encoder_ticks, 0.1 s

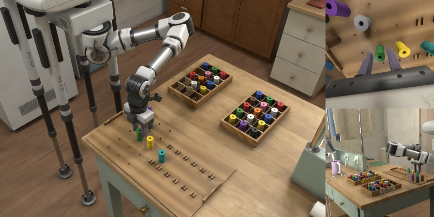R joints -50 107 88 129 75 81 11, 592 -103 955, -1 -1 -100, 100 1 -1, 38. Torso joints 642. Base. Camera 1236 -663 1874, -50 53 -69, 73 69 1
1479,3261,3049,3520,2906,2968,2172,38,642,0,0,2048

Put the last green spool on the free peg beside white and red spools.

1481,3263,3050,3522,2909,2968,2169,0,641,0,0,2048
